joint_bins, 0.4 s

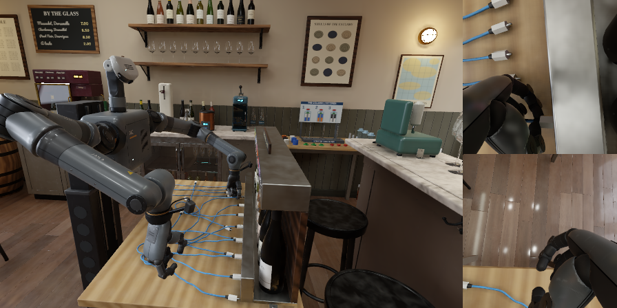R joints 26 118 -54 103 -68 60 -61, 425 -460 179, 34 50 -80, -41 -69 -60, 11, tips 17 27 107, 26 66 109, 6 43 75, -13 41 67. L joints 51 62 -69 80 -92 66 -31, 563 211 30, 33 -60 -73, 45 -58 68, 0, tips 15 -43 105, 25 -60 108, 6 -45 64, -14 -42 57. Torso joints 668. Base. Camera 602 -996 636, -7 96 -28, 100 8 2

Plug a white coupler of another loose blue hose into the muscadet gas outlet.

128 128 128 128 127 128 129 31 128 128 128 128 128 128 128 128 128 128 128 128 127 129 128 129 128 127 128 39 128 146 132 130 115 132 128 129 136 128 129 134 128 128 128 128
